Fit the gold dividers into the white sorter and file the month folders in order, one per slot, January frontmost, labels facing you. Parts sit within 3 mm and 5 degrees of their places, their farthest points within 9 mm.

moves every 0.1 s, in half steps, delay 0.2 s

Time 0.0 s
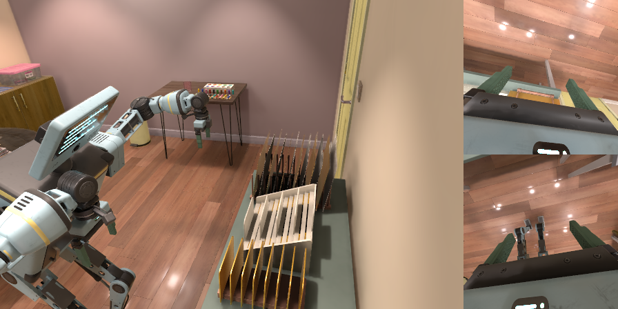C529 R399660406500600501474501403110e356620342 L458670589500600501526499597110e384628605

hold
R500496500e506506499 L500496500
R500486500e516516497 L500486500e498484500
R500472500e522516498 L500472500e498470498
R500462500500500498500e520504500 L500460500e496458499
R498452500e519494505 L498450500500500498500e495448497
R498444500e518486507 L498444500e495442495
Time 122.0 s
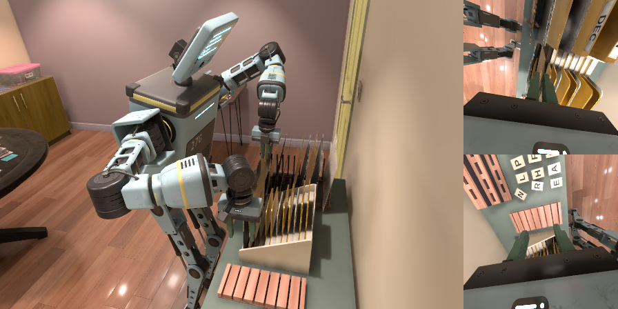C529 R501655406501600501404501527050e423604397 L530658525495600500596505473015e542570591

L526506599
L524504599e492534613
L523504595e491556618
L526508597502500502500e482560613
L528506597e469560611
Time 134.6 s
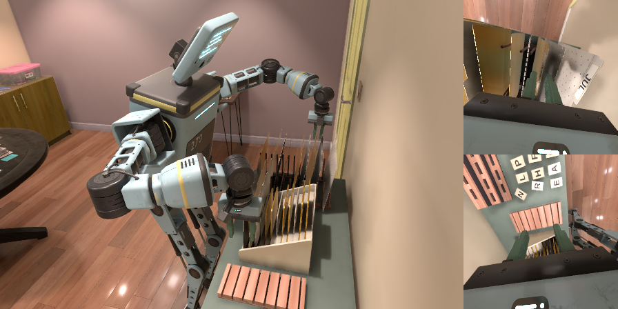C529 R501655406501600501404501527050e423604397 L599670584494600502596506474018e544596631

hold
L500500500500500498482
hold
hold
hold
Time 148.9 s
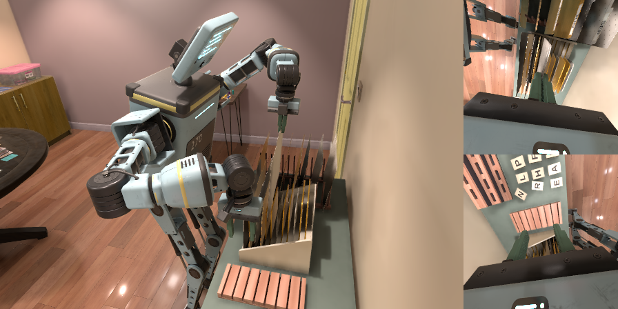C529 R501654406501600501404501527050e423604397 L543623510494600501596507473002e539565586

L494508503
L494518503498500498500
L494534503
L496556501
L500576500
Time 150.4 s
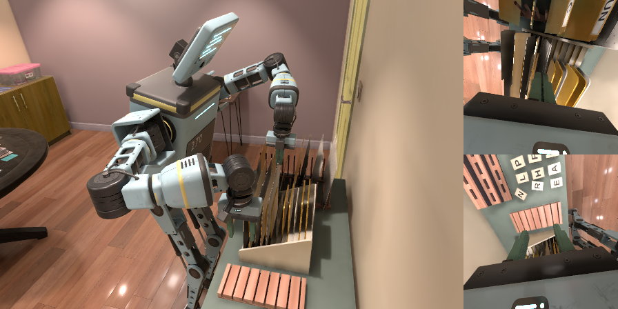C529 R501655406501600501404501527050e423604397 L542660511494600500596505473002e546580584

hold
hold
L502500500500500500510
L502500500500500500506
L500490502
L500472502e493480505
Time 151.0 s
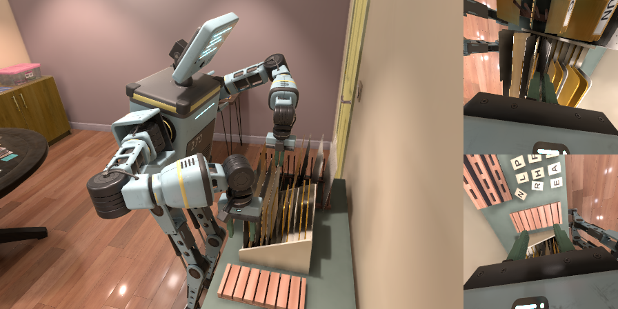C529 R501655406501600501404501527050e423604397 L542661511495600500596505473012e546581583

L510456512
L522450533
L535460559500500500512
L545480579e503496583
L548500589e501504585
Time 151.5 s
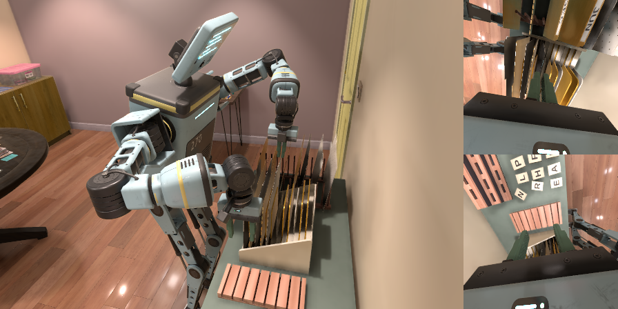C529 R501655406501600501404501527050e423604397 L546652516495600500596505473006e545577588

L551508590e499510584
L551510590e496514580
L549514591502500502500e494518578
L551514590e491522575
L551516590e488524571
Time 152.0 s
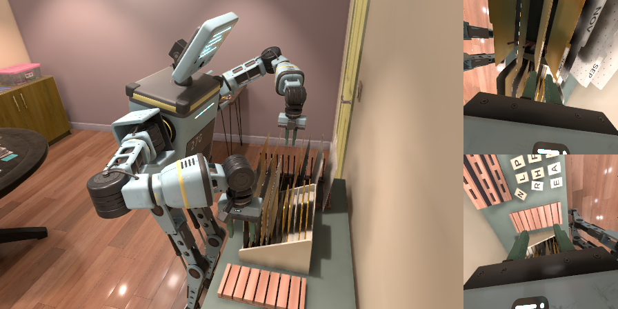C529 R501655406501600501404500527050e423604397 L559652541495600500596505473018e545578611

L551518590e485522566
L551518590e483522562
L550520588502498502500e482524558
L550524588e484524548
L548526585e486534545
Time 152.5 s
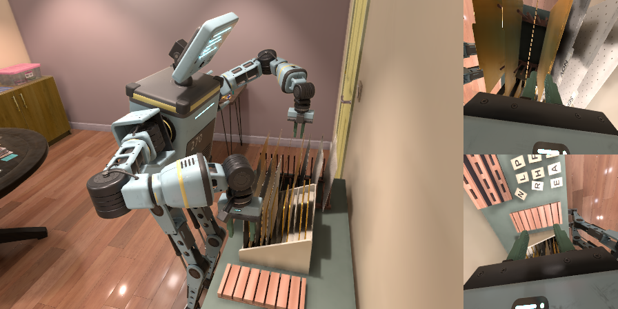C529 R501654406501600501404501527050e423604397 L573657566494600501596506474018e541584630

L545530579e487542543
L534534563
L521532539
L511522516
hold
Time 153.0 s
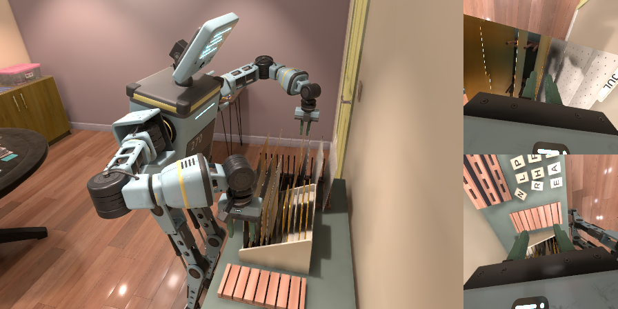C529 R501655406501600501404501527050e423605397 L583666587493600502596507475018e538594642

L500502500
hold
hold
L500508498
L500518498
L498528498
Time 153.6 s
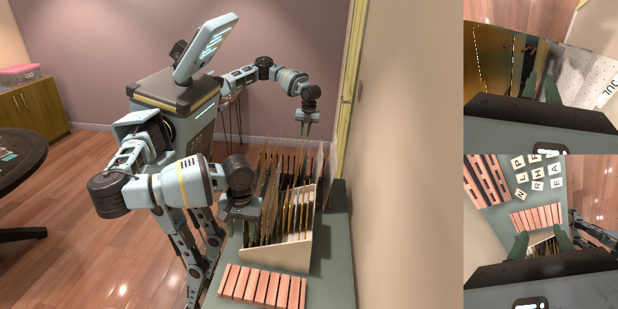C529 R501655406501600501404501527050e423604397 L584668588493600502596507474018e538595643

L498532500
L498526500
L498516500
L498508498
hold
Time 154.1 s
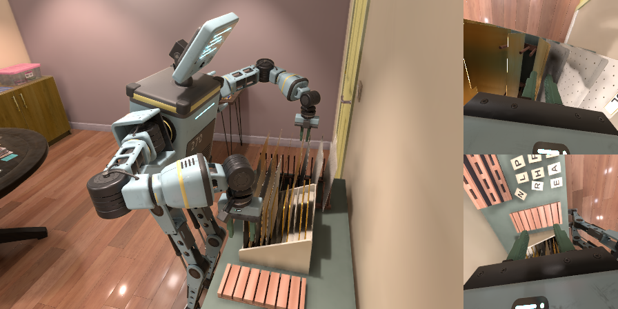C529 R501655406501600501404501527050e423605397 L584675588493600502596507475018e539598642

L502500500
L502500500500500500482
L500500500
hold
hold
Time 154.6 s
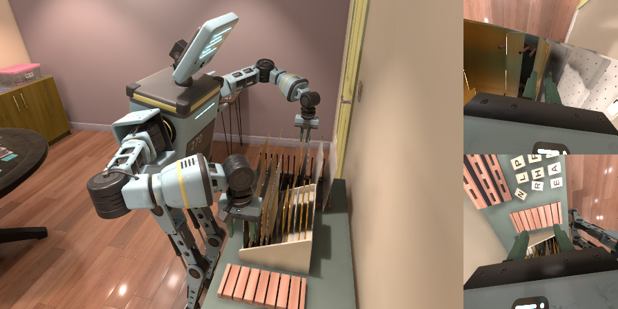C529 R501655406501600501404501527050e423604397 L584675588493600502596507475008e539598642

L502496500
L500480502
L501458504e493482505
L501432504e487470508
L501412506
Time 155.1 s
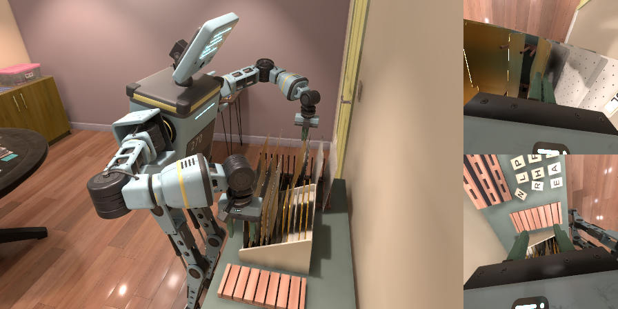C529 R501655406501600501404501527050e423605397 L584672588493600502596507475002e539598642

L499402506
L499396506
L501392504e488462500
L500394498502500500500e492460491
L492400479e500458478
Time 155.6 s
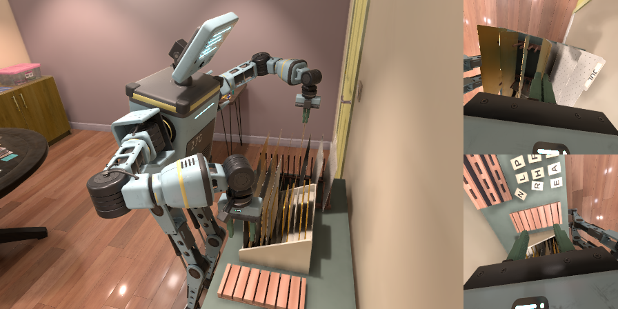C529 R501655406501600501404501527050e423604397 L584647590493600502596507475002e535590644

L482406458e503456469
L475418441e505456462
L469428430e506456456
L465442421e509462450
L462444415e504460444
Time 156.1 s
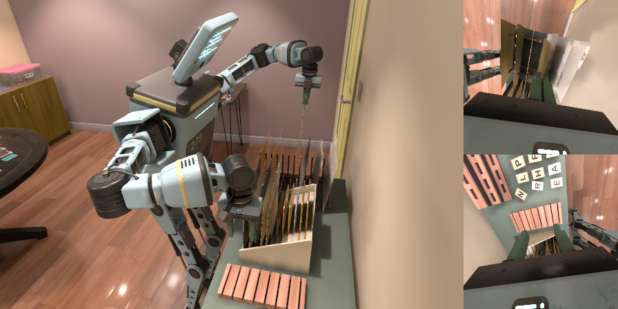C529 R501655406501600501404501527050e423604397 L580621580494600502596507474002e535578638

L462458411e507464440
L461466407498502500500e509470435
L461468405e506470432
L461474405e503472428
L461472405e497470427
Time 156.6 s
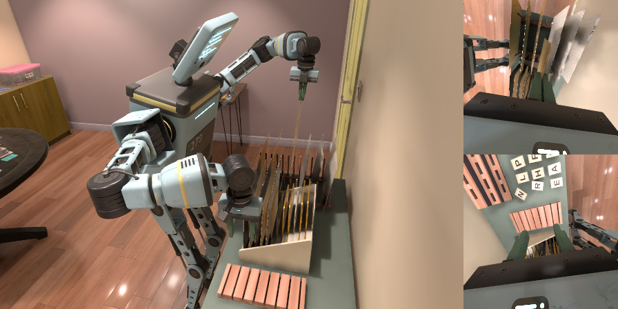C529 R501655406501600501404500527050e423604397 L570609555493600502596507473002e537568622

L460482403e500478419
L460484402e496482419
L460488402e493484414
L458494404e489488417
L459504410e490496421
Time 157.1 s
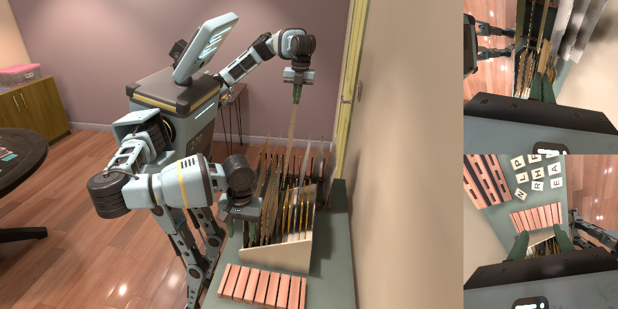C529 R501655406501600501404500527050e423604397 L559603528493600502596507473002e537561601

L467526429e497508440
L477544449e503512463
L484566477e510516490
L489586496e519526505
L495576505e520526511
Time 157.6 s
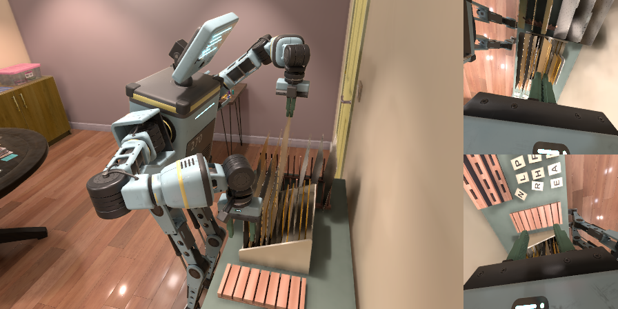C529 R501654406501600501404501527050e423604397 L550608508493600501596507473002e535561582

L497546505e511514506
L496528503e507510507
Le500500502
hold
hold
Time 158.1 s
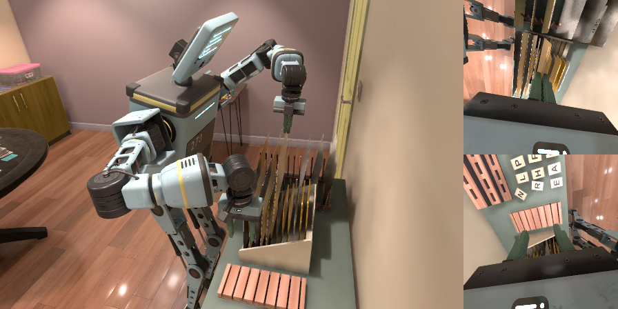C529 R501655406501600501404501527050e423604397 L548623509493600501596507473002e539566584

L498512500
L494530501498500500500
L496552501
L500570502
L502582502e516530497
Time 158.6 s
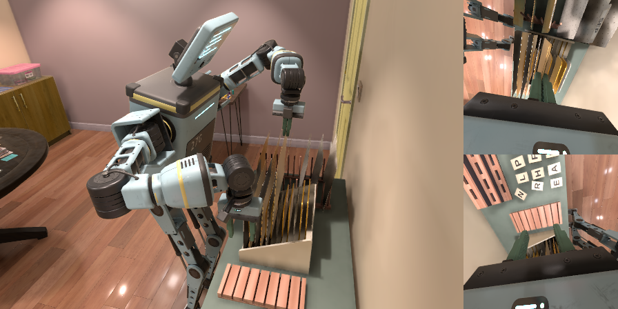C529 R501655406501600501404501527050e423604397 L548628509493600501596507473002e539567584

L502584500e513528494
L500574498e513528492
L500564500e513530496
L500548500e509522496
L500540500e505516495
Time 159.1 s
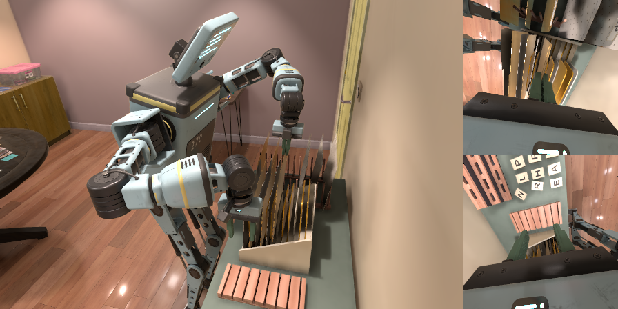C529 R501655406501600501404500527050e423604397 L548649509493600501596507473002e544575583

L500536500e505516495
L502524500e504510497
L500514500
hold
L500498500
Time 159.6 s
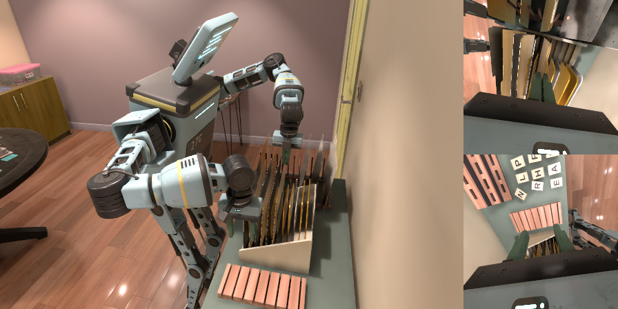C529 R501655406501600501404500527050e423604397 L548659509493600501596507473002e545580581

hold
L500500500500500500510
L500500500500500500506
L500496500
L502482500
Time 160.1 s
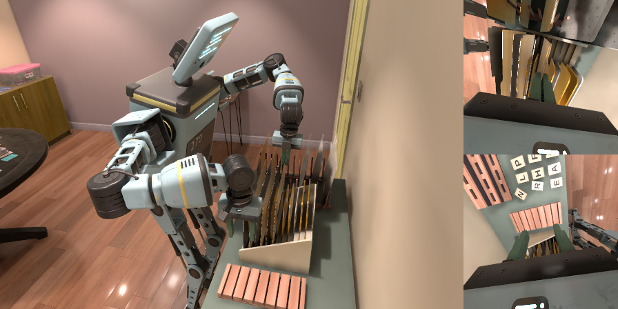C529 R501655406501600501404501527050e423604397 L548659509494600501596506473009e545580581

L507464503
L522452518
L541452537500500500512
L561470554e503492552
L573490566e506502556
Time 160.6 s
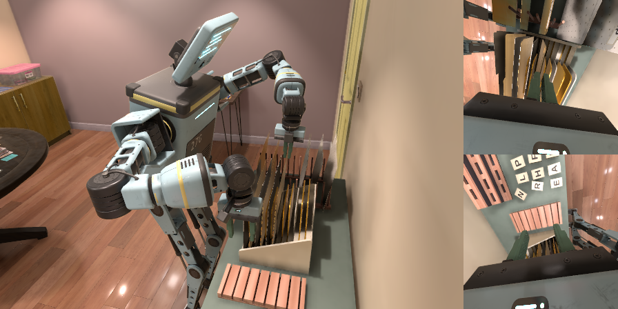C529 R501655406501600501404501527050e423604397 L551651512494600501596506473006e545578584

L577502569e508514557
L578506571500500500500e508516554
L576510572e505516550
L576510572e504518544
L577510569e504520536
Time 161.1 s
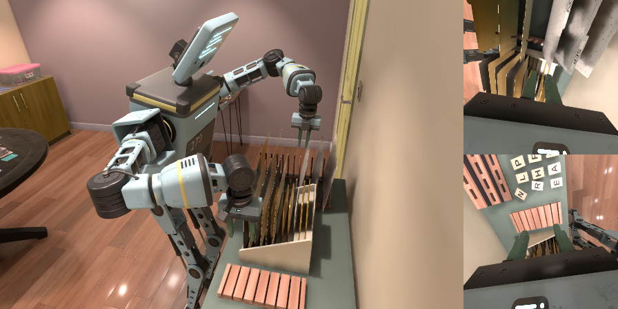C529 R501655406501600501404501527050e423604397 L571649531493600500596506473018e547579599

L577514569e505522530
L576518572e505524528
L577514569e504524522
L577516569e504524513
L577518569e505524505
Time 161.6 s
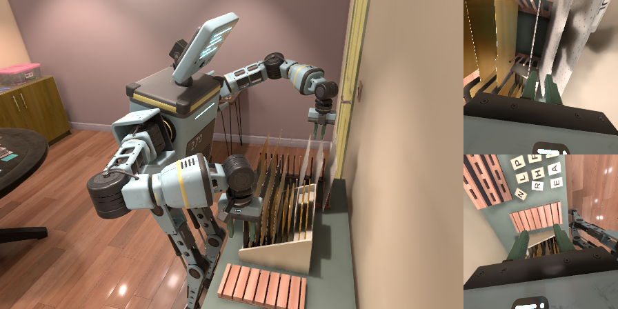C529 R501655406501600501404501527050e423604397 L592653551493600501596507473018e548585609

L575518568502500498500
L575518568
L571526565
L563532558
L546532539
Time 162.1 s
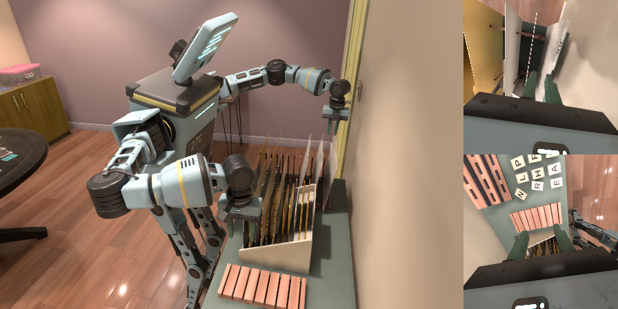C529 R501655406501600501404501527050e423604397 L612658571494600501596506474018e550593610

L524528520
L509516506
L502506502
hold
hold
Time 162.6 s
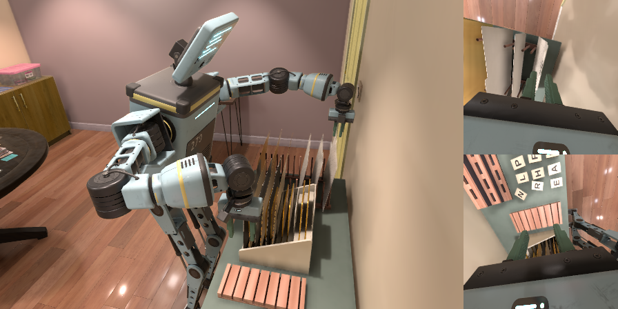C529 R501655406501600501404501527050e423604397 L620665579494600501596506474018e552601604

L500508500500498500500
L500516500
L498526500
L498528500e500506502
L498522500e500502500
L500512498
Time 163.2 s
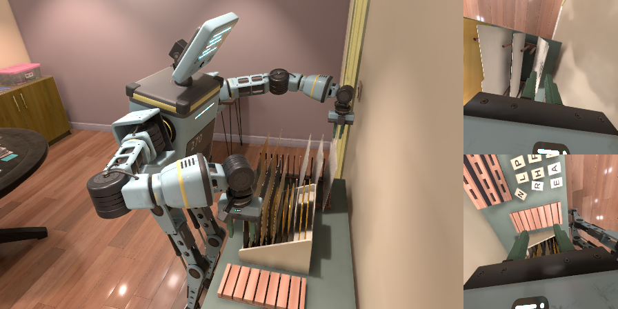C529 R501655406501600501404501527050e423604397 L620668579494600502596506474018e552603605

L500506498
hold
hold
L500500500500500500482
hold
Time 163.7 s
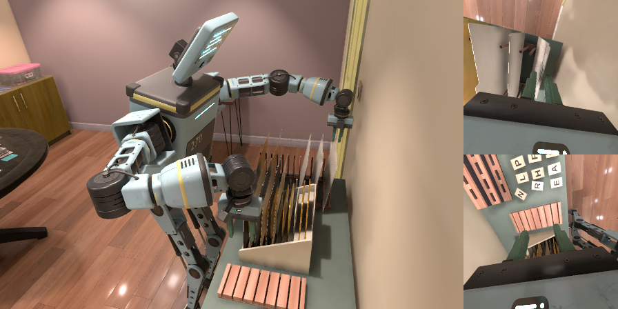C529 R501655406501600501404501527050e423604397 L620672578494600502596506474018e552604604

hold
hold
L502496500
L502480502
L501458504500500498500
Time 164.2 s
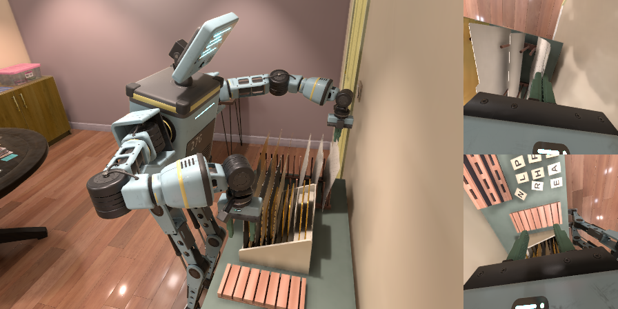C529 R501655406501600501404501527050e423604397 L620672578494600502596506474001e552604604

L499432506
L499416506
L501402506
L501396506e491454485
L499394504e492452477
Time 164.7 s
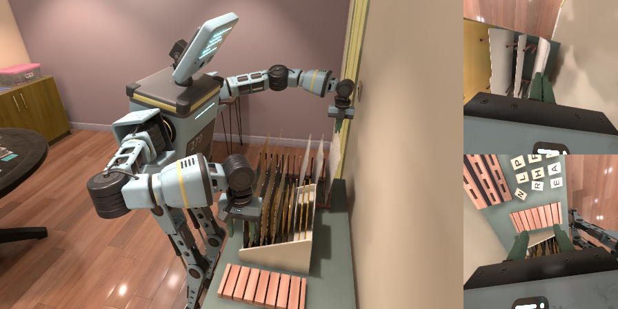C529 R501655406501600501404501527050e423604397 L620658579495600501597505474001e551597606

L496394499
L490400488
L481400475502500500500
L471406465
L464412456
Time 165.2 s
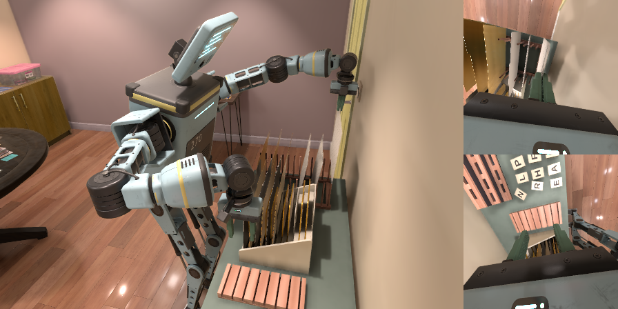C529 R501655406501600501404500527050e423604397 L619630579495600501596505474001e549586600

L458420447
L453426441e478454480
L444438437e475452494
L436450436
L428466436
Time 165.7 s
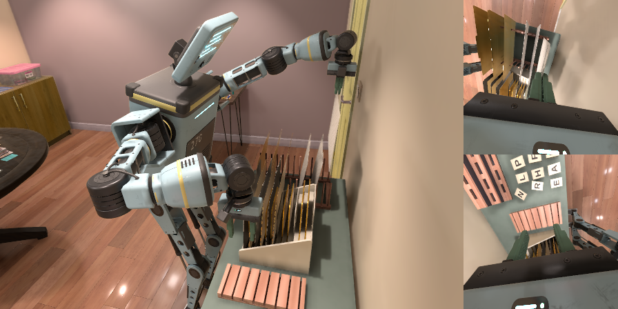C529 R501655406501600501404501527050e423604397 L609607566495600502596505474001e544574594

L423482435
L421490433e484472511
L422492429498502500500e484474499
L426494426e489482484
L429494421e487484472
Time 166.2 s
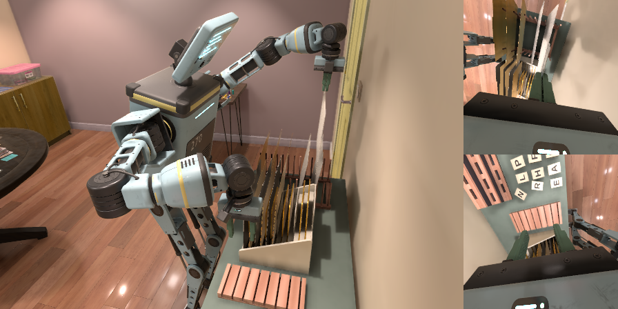C529 R501655406501600501404500527050e423604397 L590598548495600502596505474001e539564597

L433500421e487486464
L433498419e486486456
L435504418e485490452
L436512418e487496448
L442518427e488496453
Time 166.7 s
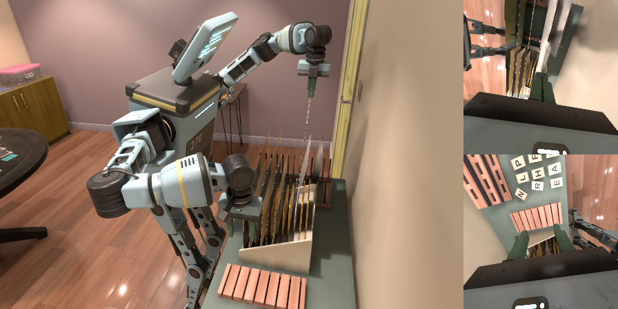C529 R501654406501600501404501527050e423604397 L571596526495600501596505473001e535559589

L448538438e495504460
L461554462e502508489
L473574487e515516505
L484564501
L492544503
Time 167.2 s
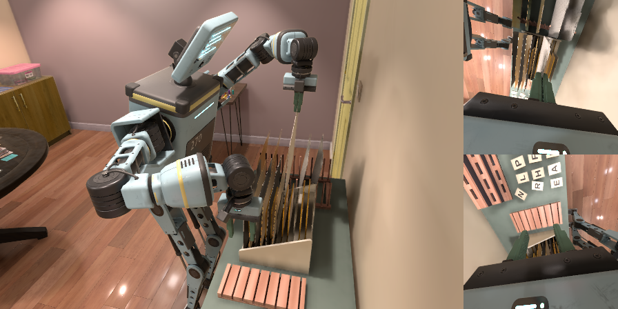C529 R501655406501600501404501527050e423604397 L556604508495600501596505473001e533560579

L498526502
hold
hold
hold
L498504502498500500500
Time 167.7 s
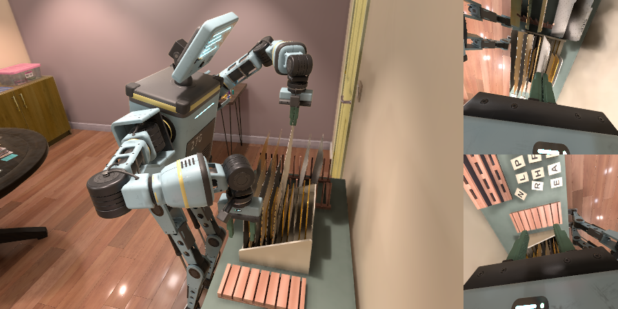C529 R501655406501600501404501527050e423604397 L554615508495600501596505473001e536562581

L494508503496500499500
L492514503494500499500
L492524503494500499500
L496550503e509510506
L500572500
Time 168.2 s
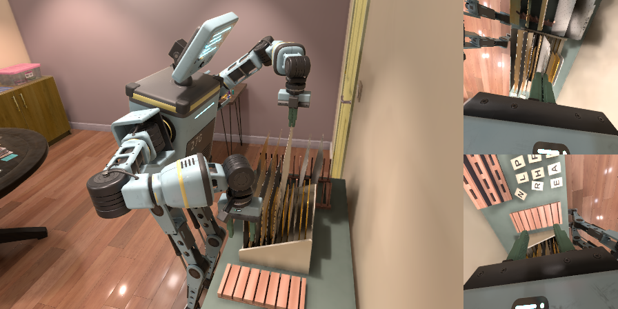C529 R501655406501600501404501527050e423604397 L553617508495600498596504473001e536563583

L502586500
L502588502e520534500
L502580502e515528495
L500568500e513526494
L500556498498500500500e511524496
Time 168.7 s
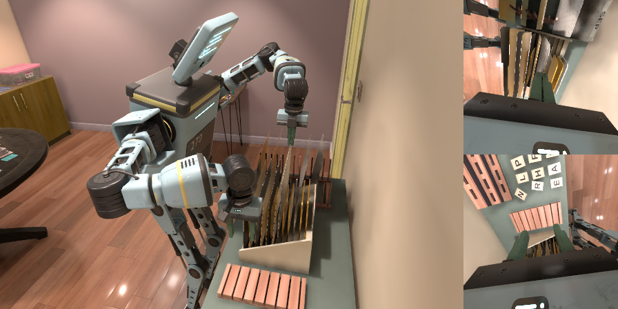C529 R501655406501600501404501527050e423604397 L553638508496600497596503473001e541569584

L500546500e509520496
L498536500e505512495
L498530502
L500514500500500500500
hold
